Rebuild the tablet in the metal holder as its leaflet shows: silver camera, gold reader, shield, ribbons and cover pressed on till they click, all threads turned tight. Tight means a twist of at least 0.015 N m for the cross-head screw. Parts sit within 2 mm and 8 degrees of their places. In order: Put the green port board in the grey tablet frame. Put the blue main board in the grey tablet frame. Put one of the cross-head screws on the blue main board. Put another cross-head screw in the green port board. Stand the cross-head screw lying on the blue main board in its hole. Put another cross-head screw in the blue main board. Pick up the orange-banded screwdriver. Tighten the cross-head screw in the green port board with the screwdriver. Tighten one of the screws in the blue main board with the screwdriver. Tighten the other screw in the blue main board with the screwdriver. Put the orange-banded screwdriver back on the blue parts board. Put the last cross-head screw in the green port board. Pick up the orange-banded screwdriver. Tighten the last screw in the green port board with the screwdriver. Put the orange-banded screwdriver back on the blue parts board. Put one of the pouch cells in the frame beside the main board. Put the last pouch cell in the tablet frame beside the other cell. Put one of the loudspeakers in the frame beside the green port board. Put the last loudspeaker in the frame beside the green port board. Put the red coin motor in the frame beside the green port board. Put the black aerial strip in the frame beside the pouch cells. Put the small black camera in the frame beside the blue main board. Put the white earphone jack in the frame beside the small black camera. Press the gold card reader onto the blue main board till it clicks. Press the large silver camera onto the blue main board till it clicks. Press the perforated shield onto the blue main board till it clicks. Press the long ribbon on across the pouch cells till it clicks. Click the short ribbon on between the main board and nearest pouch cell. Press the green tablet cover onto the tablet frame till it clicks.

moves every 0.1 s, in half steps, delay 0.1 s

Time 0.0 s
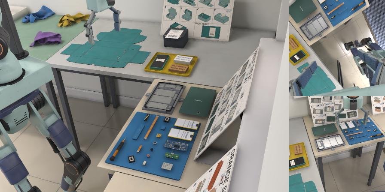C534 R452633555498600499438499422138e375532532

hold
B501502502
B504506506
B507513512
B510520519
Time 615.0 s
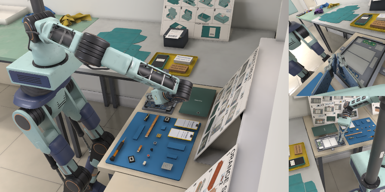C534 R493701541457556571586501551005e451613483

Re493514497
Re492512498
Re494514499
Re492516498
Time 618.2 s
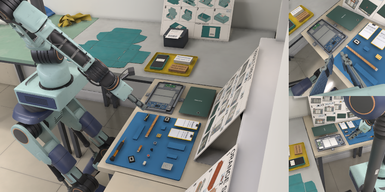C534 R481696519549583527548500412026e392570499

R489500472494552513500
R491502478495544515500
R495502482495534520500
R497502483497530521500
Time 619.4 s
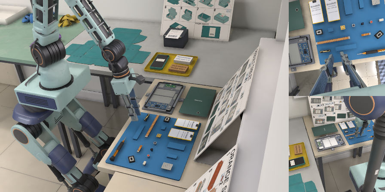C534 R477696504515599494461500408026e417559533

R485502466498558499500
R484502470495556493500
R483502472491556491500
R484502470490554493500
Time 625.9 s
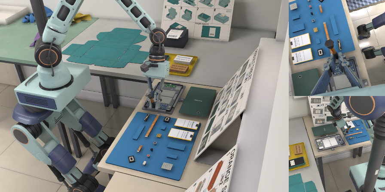C534 R498699525490596474407501537013e444570560

R502494505517500493500
R502496505517500493500
R503496504517500493500
R504498506517500493500
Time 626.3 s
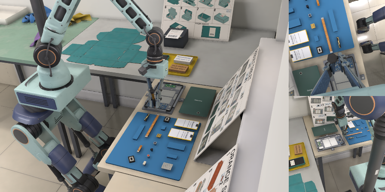C534 R498698526496599486407501537013e441568553

R502498505518500495500
R502498505518500495500
R504498506516500494500
R502498505509502495500
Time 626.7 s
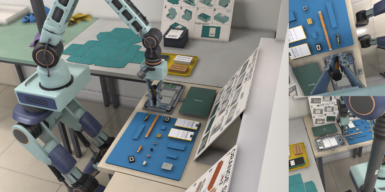C534 R499698527500600498407501537012e439567547

hold
hold
hold
R498494495500500500494
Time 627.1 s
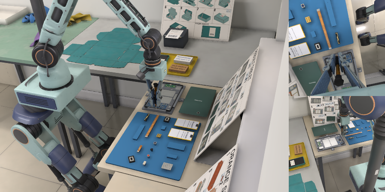C534 R499697527501600499407501537012e438567547

R496490494500500500494
R498484495500500500494
R500480496503492499500
R502486496512452499500
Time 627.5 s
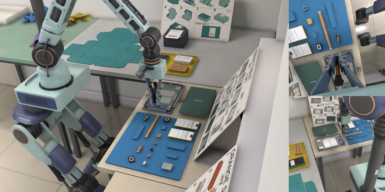C534 R499694526501600500406501535012e436565546

R504494502519412498500
R507498512513394500500
R510498525504390500500
R515498538500390500500
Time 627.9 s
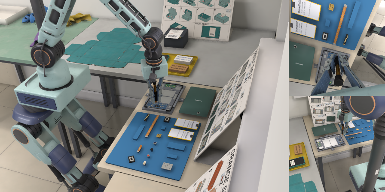C534 R500693529497600508407501463012e437567539

R517500544500390500500
R516500550500392500500
R516500554500392500500
R516500559500392500500
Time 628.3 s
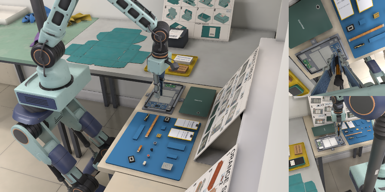C534 R504693539492600503466500406012e441569540

R517502562500392500500
R516502563500390500500
R516502563500392500500
R516502563500392500500
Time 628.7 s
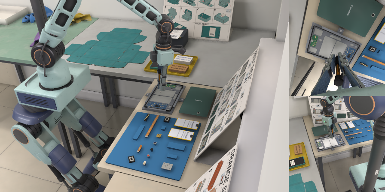C534 R507693553493600495547499412012e444571542

R514502562500390500500
R511502559502392501500
R512502557503390499500e512510493
R510502552501390498500e510510489
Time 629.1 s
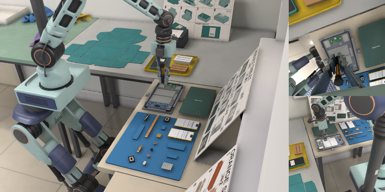C534 R510694567498600491597500476012e447573543

R508504544501390498500
R505504536500390500500
R503504526500392500500
R502504519500390500500
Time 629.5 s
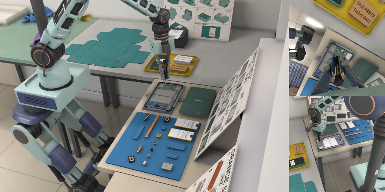C534 R512695575506600492582500557012e449575539

R502502510501400498500
R500500504501438498500
R499500502502478501500
hold
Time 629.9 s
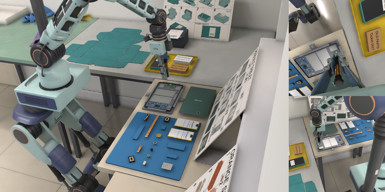C534 R512695576509599496546499589012e449576534

hold
hold
hold
R499506497
R499510497498500499500
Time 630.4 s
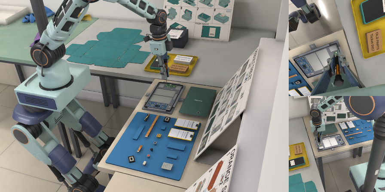C534 R512696576509600496546499589012e449576534

R499510497
R500508500500508500500
R501506503500548500500
R503506504500588500500
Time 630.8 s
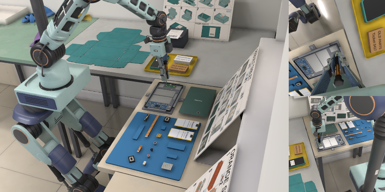C534 R512697576508599494559500581012e450576536

R503506504500606500500
R505506503502608501500
R506506501503610499500
R504506500501610498500
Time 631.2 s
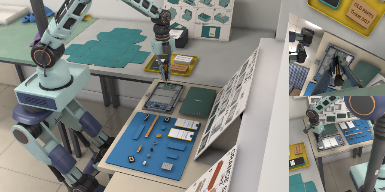C534 R512697576501600491599500513012e451576545

R504506500501610498500
R505506498501610498500
R505506498501610498500
R504506497499610497500
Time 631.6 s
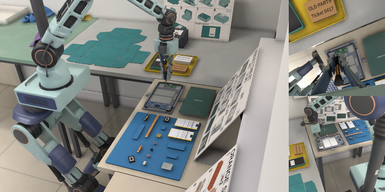C534 R513697576495600494576500435012e452577550

R504506495499610497500
R503506495499610497500
R503506495499610497500
R503508495498612499500
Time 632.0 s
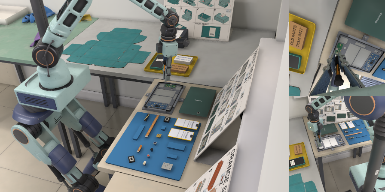C534 R514697575493600500504500400012e451576554

R501508494498612499500e495496511
R497510492497610501500
R496510494497610501500
R495510493497610501500
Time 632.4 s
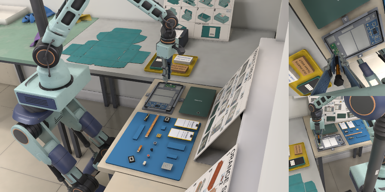C534 R513697575495600506429501430012e449574556

R494510495496612500500
R494510495497612501500
R494510495496610503500
R493510497496610503500
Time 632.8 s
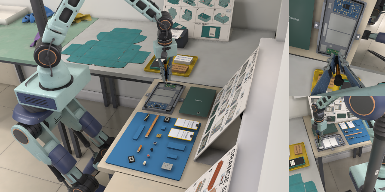C534 R513697574502600508400501505012e445571562

R493510497496612503500
R492510498497612501500
R494510499499610502500
R496510500498602504500
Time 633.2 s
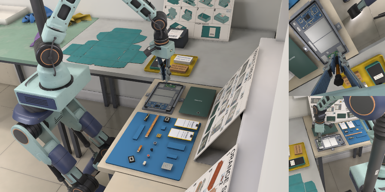C534 R512697575508600505437501578012e440570570

R496510498498566504500
R496510498
hold
hold
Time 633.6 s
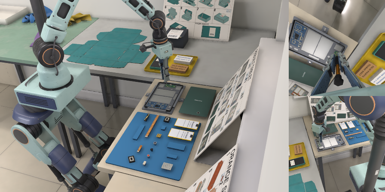C534 R512697575508600503461500592012e440571574

R498500499500500500500
R498492499501492498500
R501490498501454498500
R504496497501414498500
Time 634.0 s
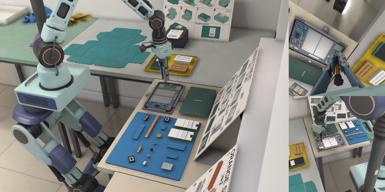C534 R512696575509600505448501585012e439569571

R504500497502396501500
R504500497502390501500
R504500500500392500500
R504500500500392500500
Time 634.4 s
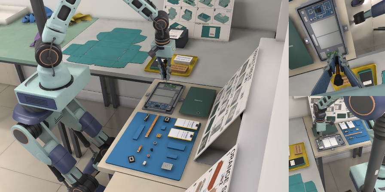C534 R513696574503600509402501521012e443571563

R504500500500392500500
R504500500502390501500
R504500502502392501500
R504500502500390500500
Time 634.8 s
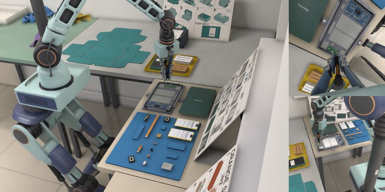C534 R513696574495600508418500442012e448573557

R503500504500390500500
R502502505500392500500
R502500505500392500500
R500500504500392500500
